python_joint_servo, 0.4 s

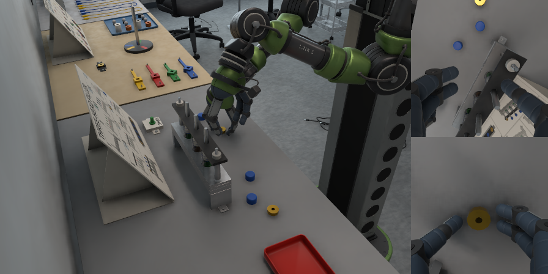R joints -27 -13 96 -39 -73 -99, 380 -142 820, -1 0 -100, -70 72 1, 42, tips 0 -30 146, 12 29 147, -12 29 146. L joints -22 -1 118 -25 -86 -144, 475 111 1022, -1 0 -100, 94 34 -1, 54, tips 0 36 145, 12 -34 146, -12 -35 147. Torso joints 759. Base. Camera 812 802 1549, -30 -75 -59, -92 40 -5
right.servo_j([-0.469, -0.235, 1.672, -0.684, -1.281, -1.726])
right.gripper.move(0.042)
right.move_thumb(0.000, -0.030, 0.146)
right.move_index(0.012, 0.029, 0.147)
right.move_middle(-0.012, 0.029, 0.146)
left.servo_j([-0.387, -0.012, 2.052, -0.443, -1.502, -2.509])
left.gripper.move(0.054)
left.move_thumb(0.000, 0.036, 0.145)
left.move_index(0.012, -0.034, 0.146)
left.move_middle(-0.012, -0.035, 0.147)
torso.move(0.759)
base.move(0.000, 0.000, 0.000)

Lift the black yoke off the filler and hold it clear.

right.servo_j([-0.469, -0.236, 1.673, -0.684, -1.281, -1.726])
right.move_index(0.012, 0.029, 0.146)
right.move_middle(-0.012, 0.028, 0.146)
left.servo_j([-0.517, 0.168, 1.883, -0.336, -1.434, -2.673])
left.move_index(0.012, -0.035, 0.146)
base.move(0.000, 0.000, 0.001)
